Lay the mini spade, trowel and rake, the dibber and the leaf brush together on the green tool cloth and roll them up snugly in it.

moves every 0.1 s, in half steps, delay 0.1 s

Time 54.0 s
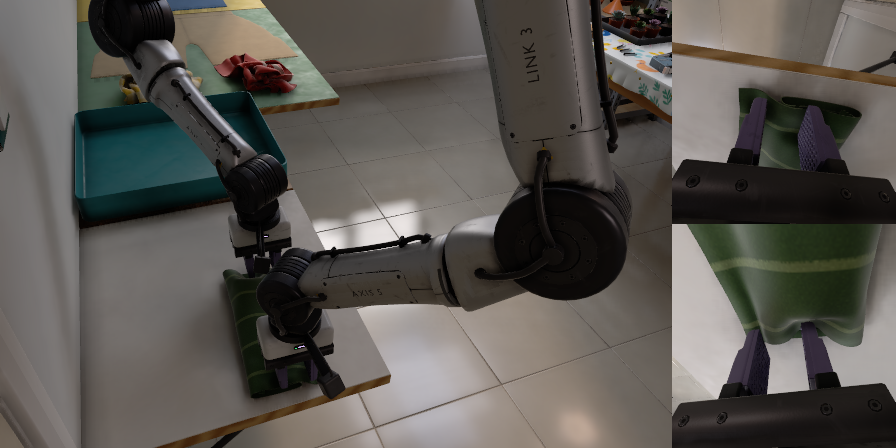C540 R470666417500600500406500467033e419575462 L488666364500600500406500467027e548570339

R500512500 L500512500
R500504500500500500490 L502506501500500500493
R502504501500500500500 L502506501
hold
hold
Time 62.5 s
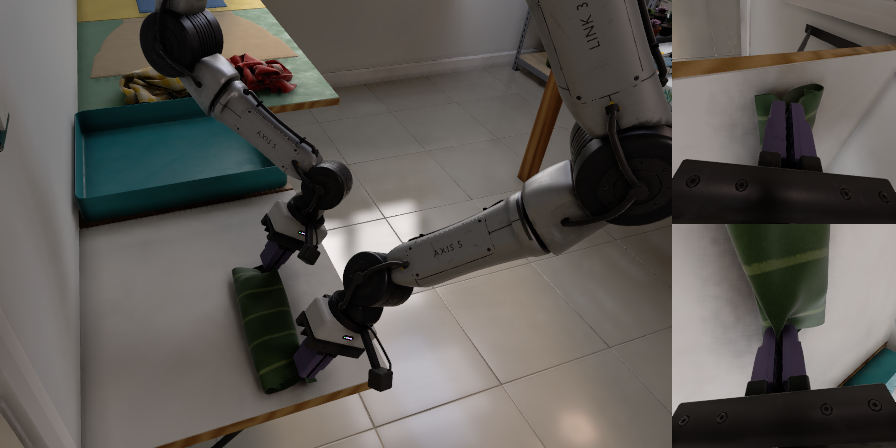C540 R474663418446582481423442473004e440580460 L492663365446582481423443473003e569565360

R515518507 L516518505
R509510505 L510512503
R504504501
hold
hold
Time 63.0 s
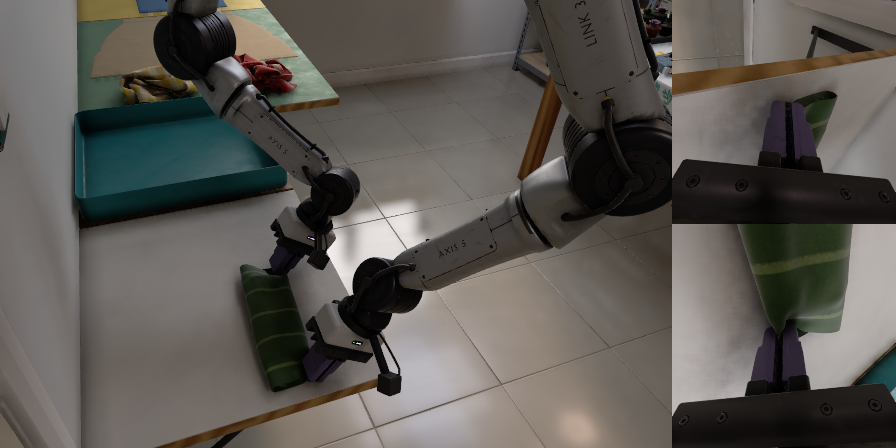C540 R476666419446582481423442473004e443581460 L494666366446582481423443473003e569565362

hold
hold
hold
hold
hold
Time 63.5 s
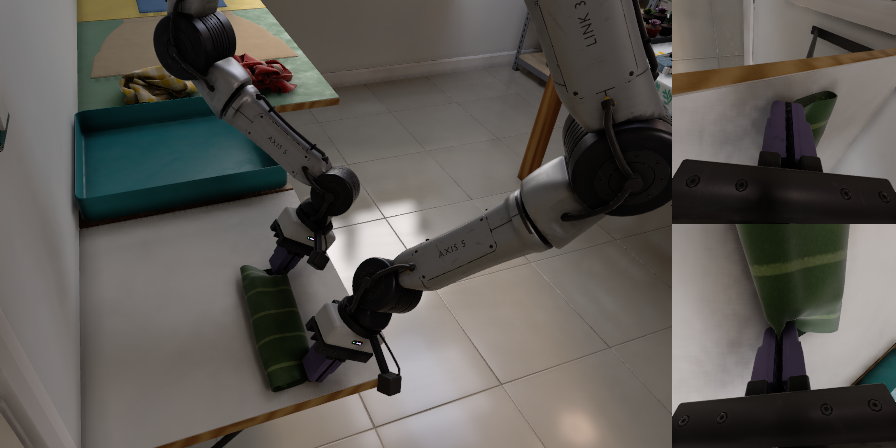C540 R476666419446582481423442473004e443581460 L494666366446582481423443473003e569565362

hold
hold
R502498501500500500514 L503498500500500500515
R502494501500500500512 L504496501500500500513
R504492501 L506494502
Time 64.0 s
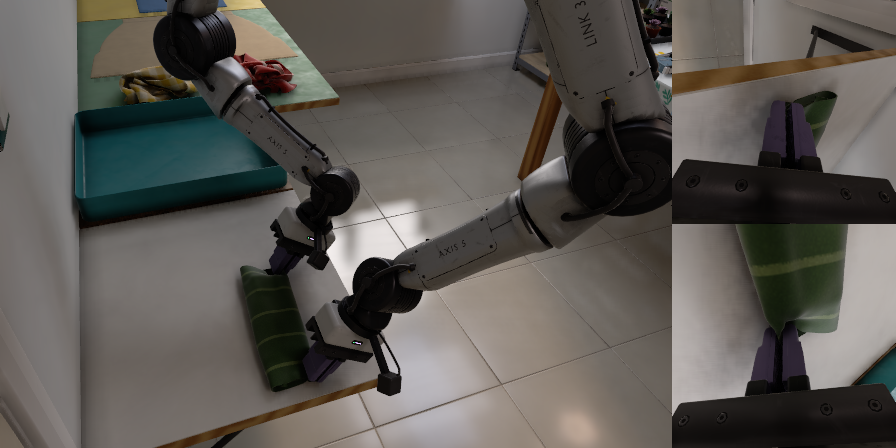C540 R476666420446582481423442473004e442581460 L494666366446582481423443473003e570565362

R504492501 L504492501
R506492502 L504490501
R508488503 L506488502
R514478505 L514478505
R518470509501500498540 L520468503501500498540
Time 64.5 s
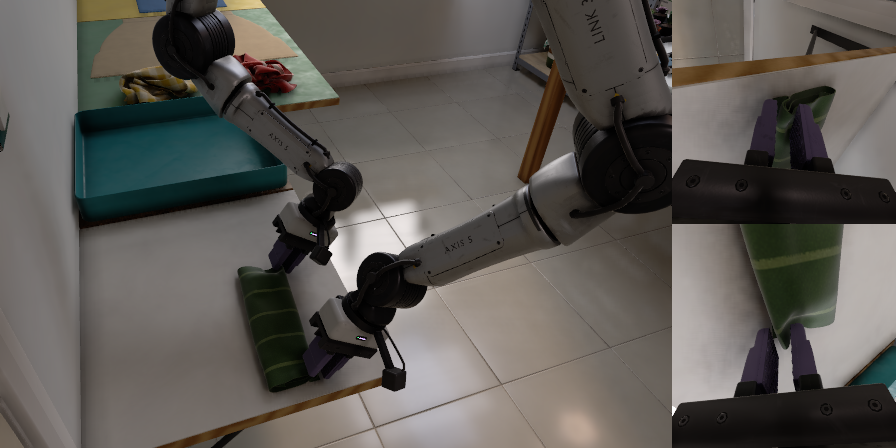C540 R478663420446582481423442473016e442581461 L496663367446582481423443473016e573562361

R512464514504500488540e469496514 L516464492503498490540
R494464518507500478540e441492521 L506464479506498479540
R474464521511500473539e425488528 L495464471509500472539
R472466524512500469500e422484533 L494464468513500467500
R473466525511500466500 L496466466514500465500
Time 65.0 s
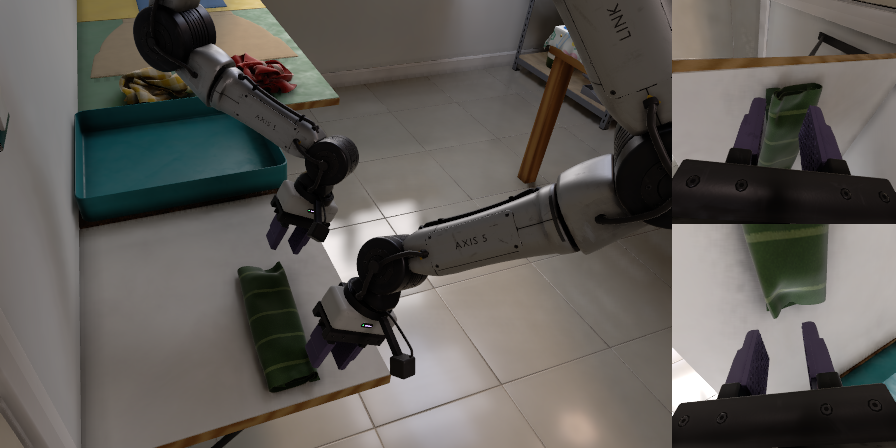C540 R477654425460590486415457469043e428578467 L499654363460590485415457470043e573558342

R472466524511500466500 L492466464512502464500
R472464524513500467500 L494464462511502466500
R472464524513500467500 L495464464511500466500
R473466522512500469500 L496466466513500467500
R477470520509502472500 L492470471511500473500
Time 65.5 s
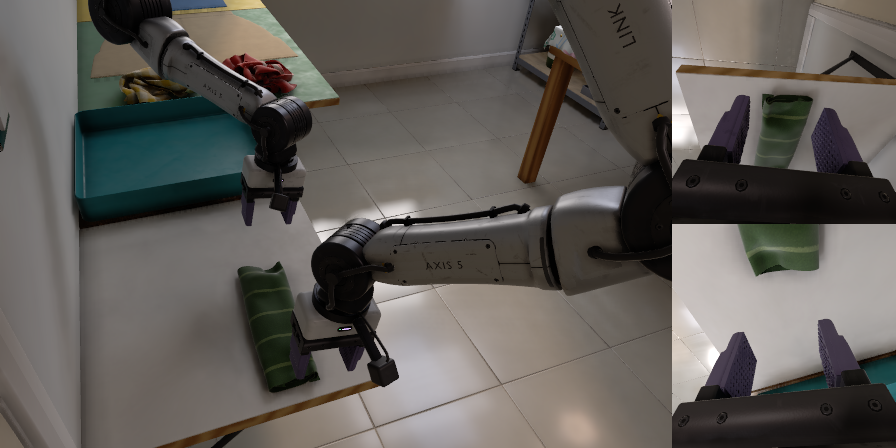C540 R470644431489599496406489466060e409571476 L498644354490599496406489467059e564555325

R489482511506500482500 L495480481506500482500
R496494505
hold
hold
hold
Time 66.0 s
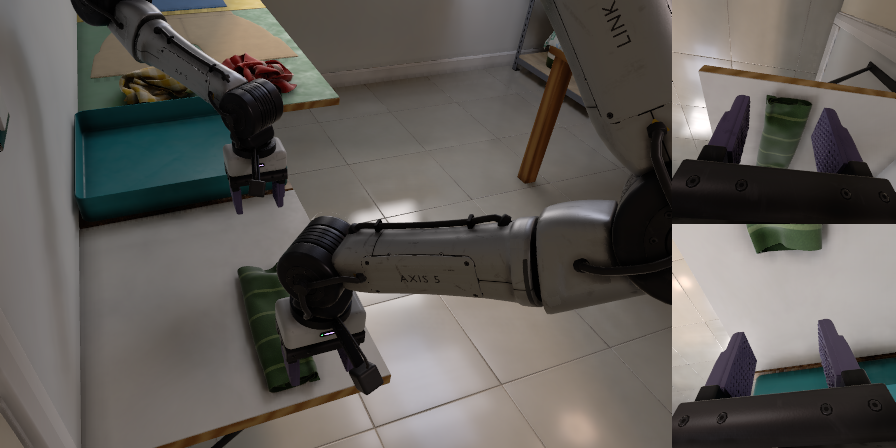C540 R468641433500600500406500466060e405568479 L497641351500600500406500467059e562554322

hold
hold
hold
hold
hold
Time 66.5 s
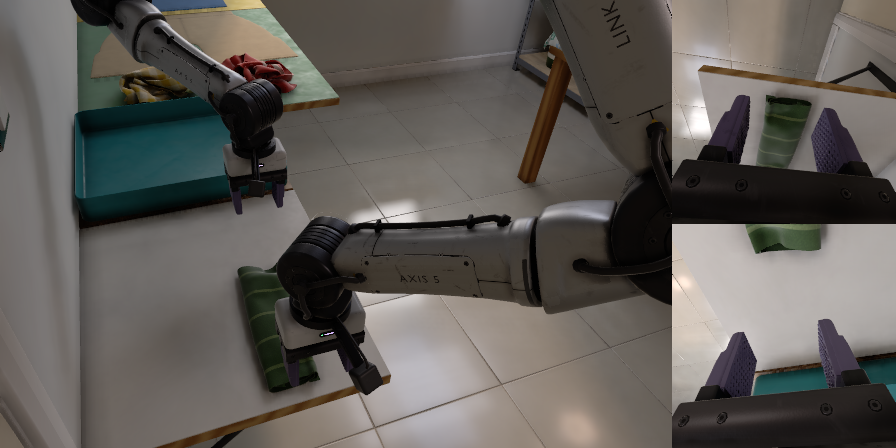C540 R468641433500600500406500466060e405568479 L497641350500600500406500467059e562554322

hold
hold
hold
hold
hold
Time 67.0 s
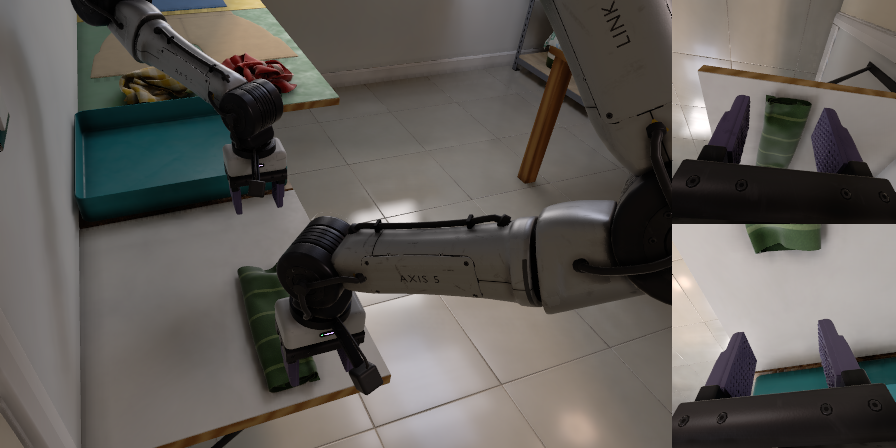C540 R468641433500600500406500466060e405568479 L497641350500600500406500467059e562554322

done
